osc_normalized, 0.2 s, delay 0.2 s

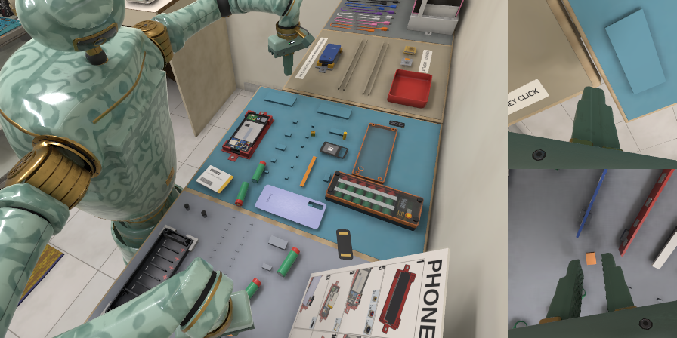R 444 -399 37, 0 0 -100, -93 -36 0, 21. L 485 358 71, 0 1 -100, -83 -56 -1, 0. Base. Camera 560 -485 610, -17 61 -77, 98 16 -9

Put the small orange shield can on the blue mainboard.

[-0.003, 0.006, -0.029, 0.000, 0.001, -0.047, 0.62, 0.000, 0.000, 0.000, 0.000, 0.000, 0.000, 1.00, 0.000, 0.000, 0.000]
